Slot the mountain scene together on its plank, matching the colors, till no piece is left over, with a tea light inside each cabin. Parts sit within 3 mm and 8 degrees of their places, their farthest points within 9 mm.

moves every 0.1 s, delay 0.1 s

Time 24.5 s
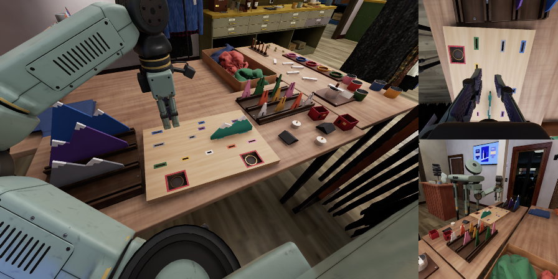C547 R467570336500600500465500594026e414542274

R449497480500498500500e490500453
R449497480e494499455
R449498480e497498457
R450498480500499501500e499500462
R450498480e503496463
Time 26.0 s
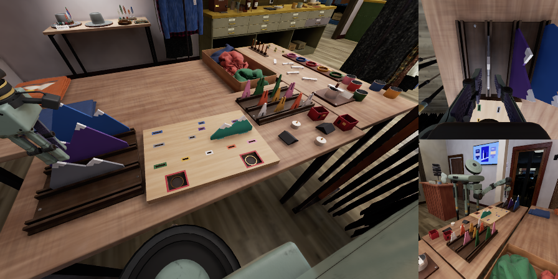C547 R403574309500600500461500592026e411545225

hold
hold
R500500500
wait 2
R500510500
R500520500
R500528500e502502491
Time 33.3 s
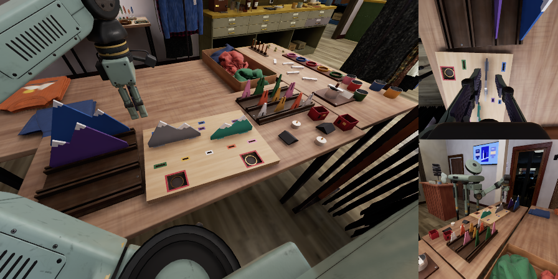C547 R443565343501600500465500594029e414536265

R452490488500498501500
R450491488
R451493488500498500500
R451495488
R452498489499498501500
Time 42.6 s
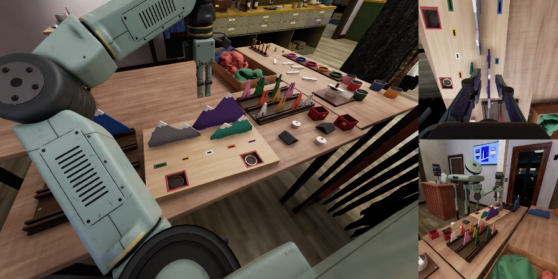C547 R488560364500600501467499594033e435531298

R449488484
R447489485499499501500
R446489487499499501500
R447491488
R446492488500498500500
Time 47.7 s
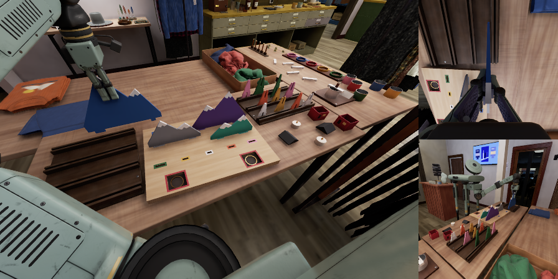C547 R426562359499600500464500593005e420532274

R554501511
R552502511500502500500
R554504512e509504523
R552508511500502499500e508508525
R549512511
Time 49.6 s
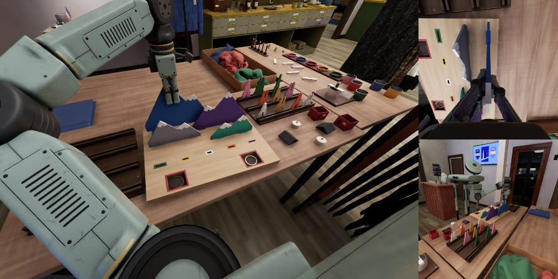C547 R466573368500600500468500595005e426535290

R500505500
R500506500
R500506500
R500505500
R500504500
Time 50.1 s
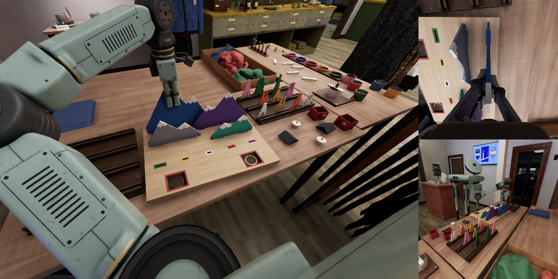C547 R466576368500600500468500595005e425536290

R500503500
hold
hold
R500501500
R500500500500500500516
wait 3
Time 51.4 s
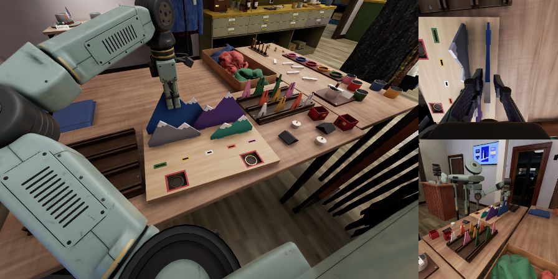C547 R466574368500600500468500595022e426535290

R500472500
R500463500
R500459500
R500462500
R500472500
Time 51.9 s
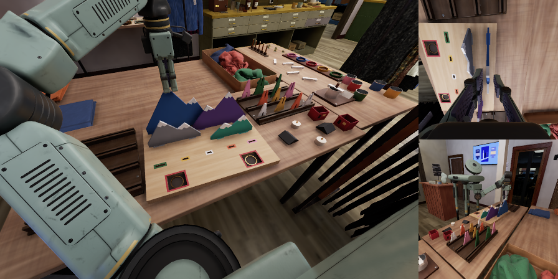C547 R466556368500600500468500595022e432528291

R500481500
R500491500
hold
hold
hold
B500499500
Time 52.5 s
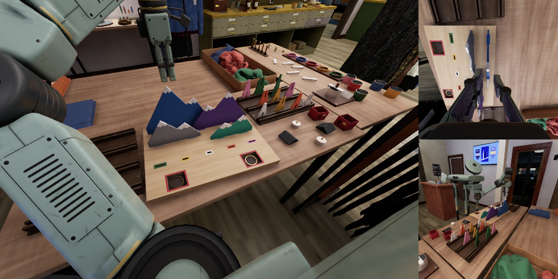C547 R466550368500600500468500595022e434526292

B499496502
B499493504
B498489506
B497485508
B496481510
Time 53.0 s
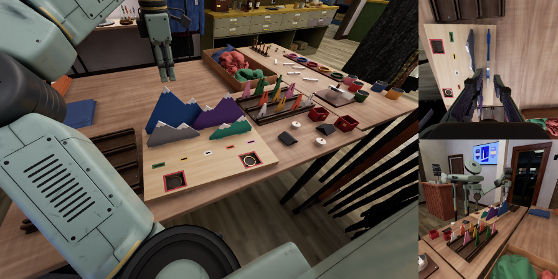C547 R466551368500600500468500595022e434526292

B496479512
B496476514
B495472516
B494469517
B494467518
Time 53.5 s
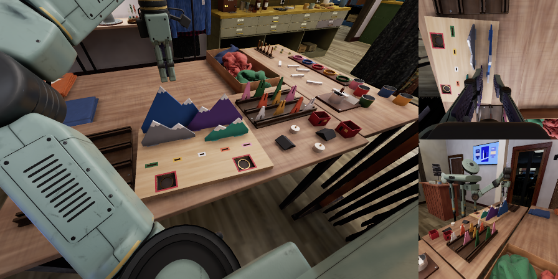C547 R466551368500600500468500595022e433526292

B494464520
B494462521
B493460522
B493458523
B493458523
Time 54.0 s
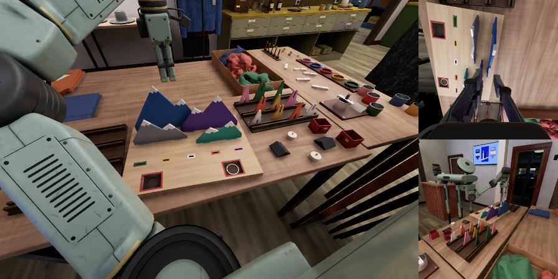C547 R466551368500600500468500595022e433526292

B493457524
B492456525
B492455525
B492455525
B492455525
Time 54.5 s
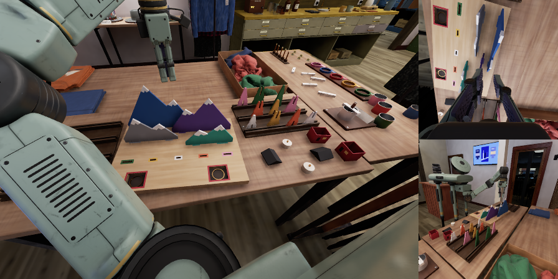C547 R466551368500600500468500595022e434526292

B492455525
B493457523
B493457524
B493459523
B493462522
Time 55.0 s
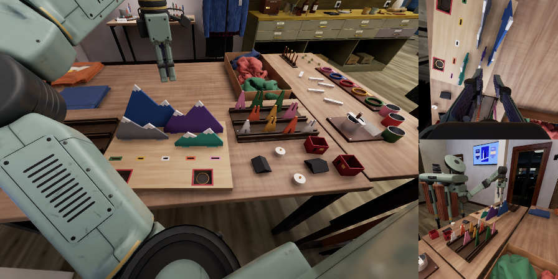C547 R466551368500600500468500595022e434526292

B494464520
B494465519
B494467518
B495471516
B495474514
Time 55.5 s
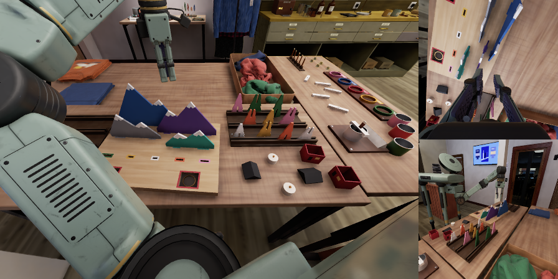C547 R466551368500600500468500595022e433526292

B496478513
B496481511
B497484509
B498487507
B499491505
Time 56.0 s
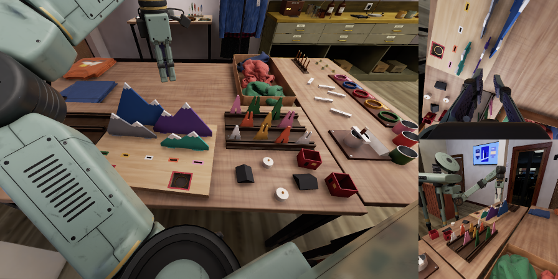C547 R466551368500600500468500595022e434526292

B499495503
hold
hold
hold
hold
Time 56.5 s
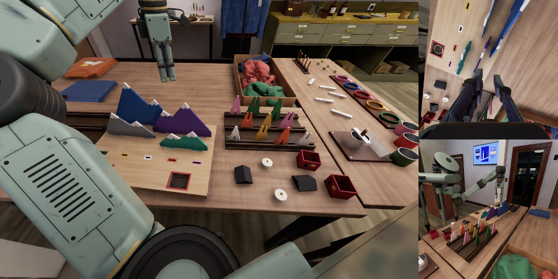C547 R466551368500600500468500595022e434526292

R507494502500501500500
R516489504500502500500
R531492509500504500500
R544499513500505500500
R552505515500506500500
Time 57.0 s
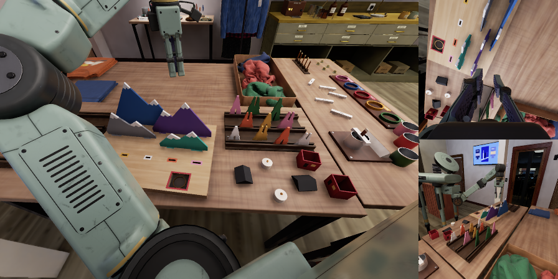C547 R479548372500600500473500596022e442524299

R552508514500507500500
R553510515501507500500
R552512515501507500500
R553513514500507500500
R552514514500506499500
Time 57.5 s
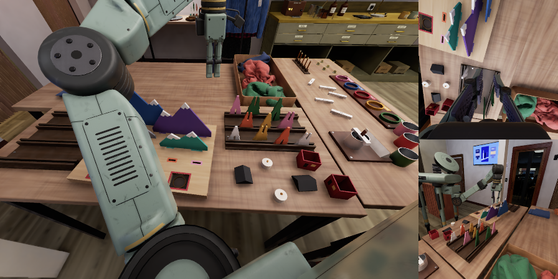C547 R504553379500600500485500599022e454526310

R551516515501506499500
R550518514501507500500
R549521514500507500500
R549523514500506500500
R546526513501505499500
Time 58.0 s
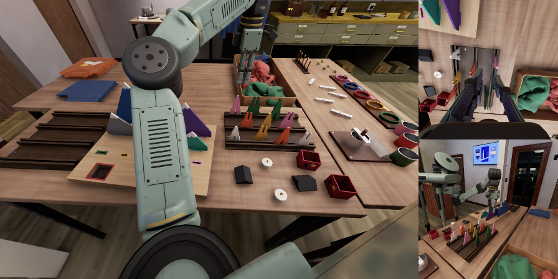C547 R532562386500600499497501600022e474531322

R541528511501505499500
R531527509501504500500
R519523506501503500500
R509516503
R504510501
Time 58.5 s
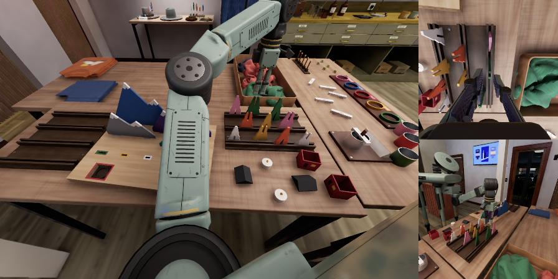C547 R549576391499600500504500600022e489539328

R501505501
hold
hold
hold
hold
R500508500500499500500
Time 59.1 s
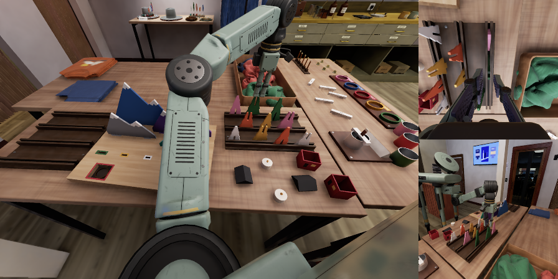C547 R549578391500600500504500600022e489540328

R499517501
R499520501500499499500
R500518500500499499478
R500513500
R500508500
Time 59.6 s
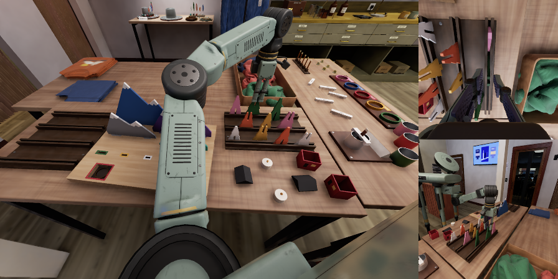C547 R549585392501600500502500600022e486543329

R500504500
hold
hold
hold
hold
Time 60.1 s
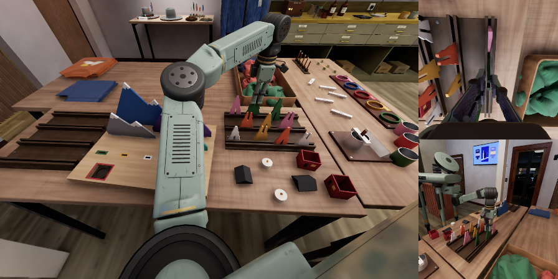C547 R549587392501600500502500600007e485544330

hold
R500488499
R499475498
R496461492
R491455485
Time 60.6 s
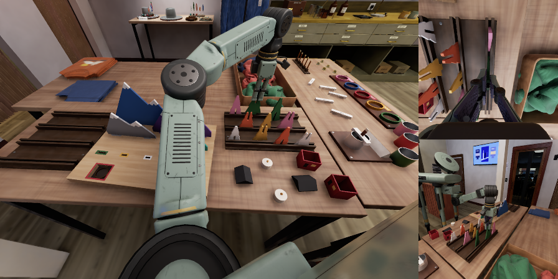C547 R549582391501600500502500600005e486542329

R484456476
R478464467499501501500
R472474461
R469481457499501500500
R466488457e452499484
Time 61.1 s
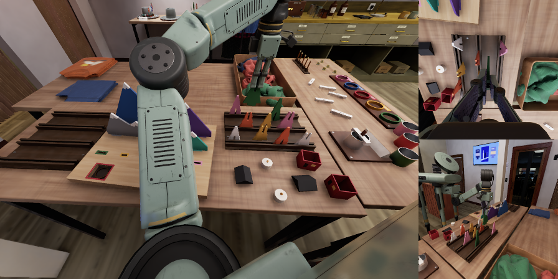C547 R538561375500600501503499600005e469529319

R464492458498501500500e454506485
R462495460
R460496460499501501500
R458497462499501500500
R456499465498501500500
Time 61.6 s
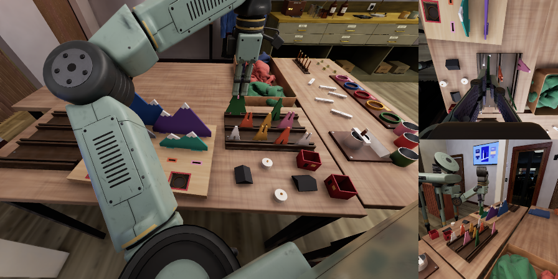C547 R518557353500600501505499600005e444531307

R453501468498501500500
R453502470e462506463
R451502473499501500500
R450502475
R447504479499501501500e469514462
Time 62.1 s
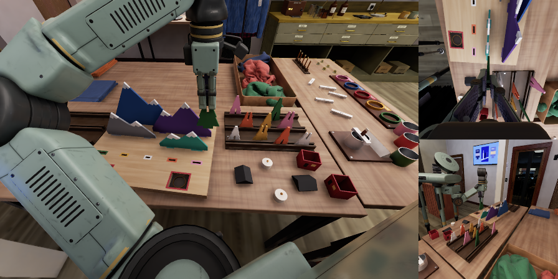C547 R495557338501600501507499600005e427534291

R446505482499502501500e473506453
R445506485e477503449
R446506488e483500449
R444507492500501500500e488499451
R444508495e491502458
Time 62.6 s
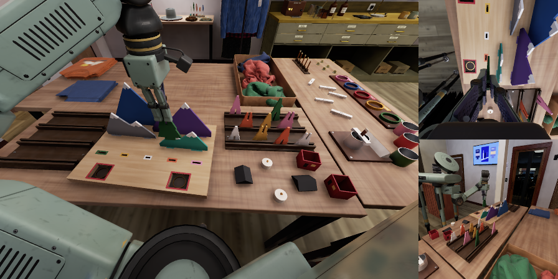C547 R467560328501600500509500600005e414538267

R444510498500501501500e494502465
R445511500e496502471
R446512503500501501500e496506480
R447513506e499501484
R447516508500501500500e499502489
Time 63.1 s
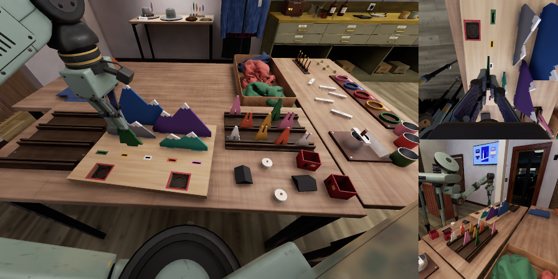C547 R437565327501600500511500599005e410540249

R448517510
R450520512
R453523513500501501500
R465522510
R475519508e499504502
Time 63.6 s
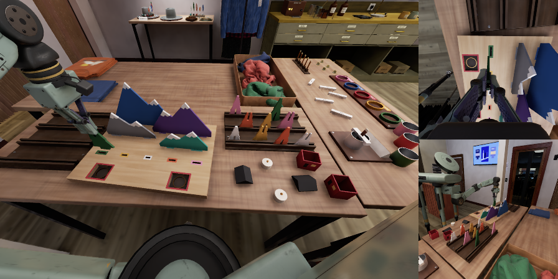C547 R407577332501600499512501599005e407547248

R487514506e502495498
R494509503501500501500e502494497
hold
R500502501
hold
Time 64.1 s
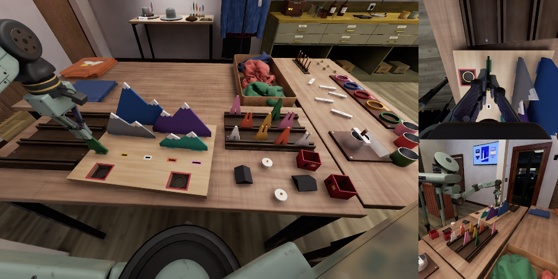C547 R402582334500600500513500599005e408545248

hold
hold
R500501500
R500503501
R500505501
R500506500
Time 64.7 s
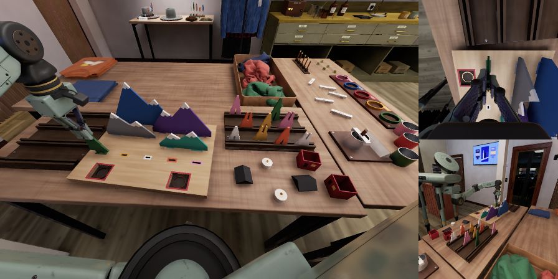C547 R402583335500600500513500599005e408546248

R500506500
R500506500
R500507500
R500506500
R500504500
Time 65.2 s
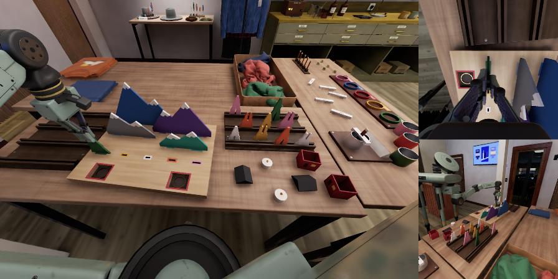C547 R402586335500600500513500599005e407547247

hold
hold
R500501500
R500500500500500500516
R500499500
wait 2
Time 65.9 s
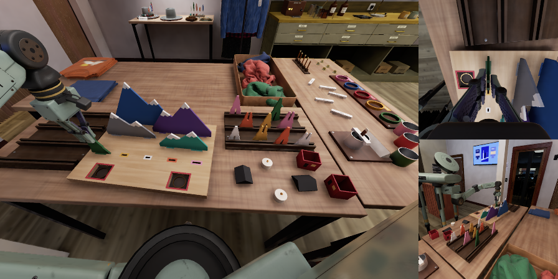C547 R402586335500600500513500599013e407547247

hold
hold
R501498500
R503490501
R508480501
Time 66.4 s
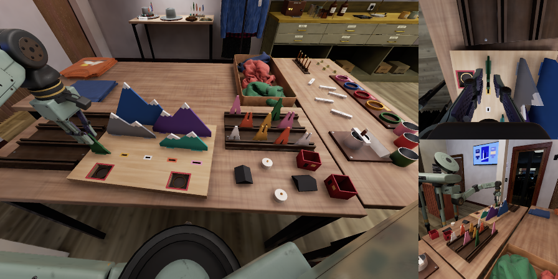C547 R402584335501600500513500599022e408546248

R520472501500499500500
R534470502500498500500
R544475504500497500500
R549481504499497500500
R551486505499497500500
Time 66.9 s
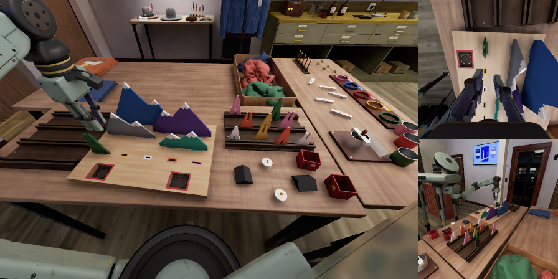C547 R418571336500600500509500600022e411539250

R552489506500497500500
R554492507500497499500
R554493508500496499500e506495522
R554494509500496499500e506496526
R553496509500497499500e507499531
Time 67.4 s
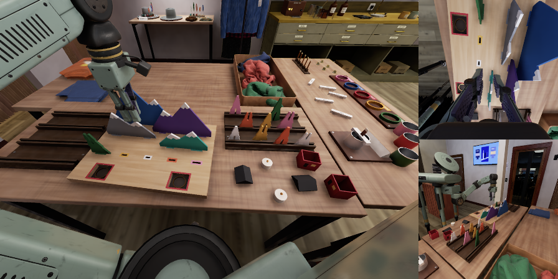C547 R447566340500600500503500600022e415532258

R554496510500497500500e509500535
R553498511500497500500e512498535
R553497513500497499500e514501539
R552498513500497499500e518499538
R552499514500496499500e521500540
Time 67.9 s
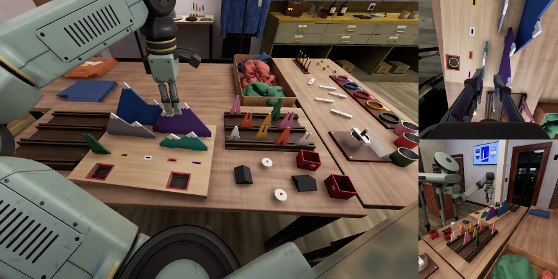C547 R478564346500600499496501600022e423531281

R553498514501496500500e524501541
R551499515501497500500
R551500516500497499500e530500537
R551500517500497499500e533505539
R552501518500497499500e537502536
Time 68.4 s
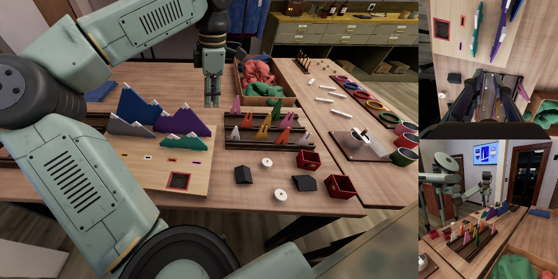C547 R507564355500600499490501599022e439531303

R550501519501497500500e539496529
R550501520501497500500e541502530
R551502521501496500500e544510532
R549503521501496499500
R550503522501497499500
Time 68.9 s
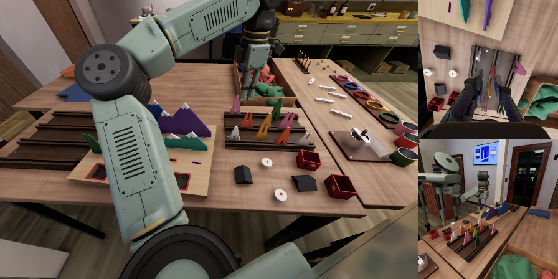C547 R534565365500600499483501599022e463533319

R548503522501497500500
R549505524501497500500
R548507525501497500500
R546510525501497499500
R542512524501497499500
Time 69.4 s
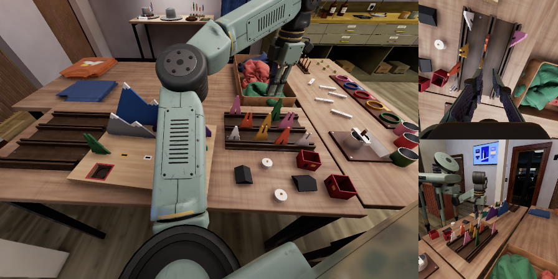C547 R560568378500600499478501597022e493536326

R533514520
R522513514502499500500
R511511509502499500500
R504509504
R501505502
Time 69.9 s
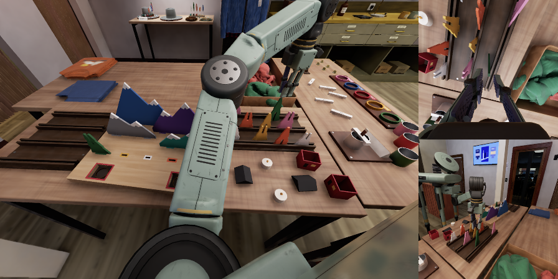C547 R571574384500600500475500597022e507541327

hold
hold
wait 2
R499507500
R499515500
R499518500
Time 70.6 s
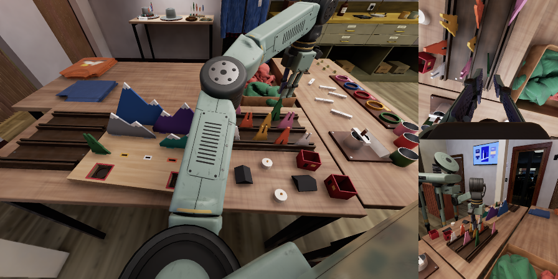C547 R571576384500600500475500597022e506541328

R500516500499500500478
R500511500
R500507500
R500503500
hold
